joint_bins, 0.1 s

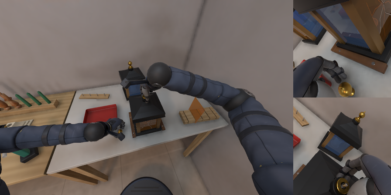R joints 79 22 -69 116 52 -98 68, 489 6 234, 1 0 -100, 96 26 1, 30, tips 15 24 124, 24 69 125, 6 69 125, -10 43 56, -22 42 51. L joints 64 59 -97 134 23 -65 75, 411 162 27, 0 0 -100, -96 26 0, 42, tips 15 -18 124, 24 -75 125, 7 -75 125, -10 -40 66, -22 -39 59. Torso joints 696. Base. Head 0 45. Camera 131 0 591, 71 0 -70, 0 -100 0

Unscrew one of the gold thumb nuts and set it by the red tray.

128 128 128 128 128 128 128 42 127 125 129 128 130 128 128 129 128 128 128 128 128 128 128 134 130 130 132 136 125 126 113 128 128 128 128 128 128 128 128 128 128 128 128 128 128 128 128 128 128 128 128 128
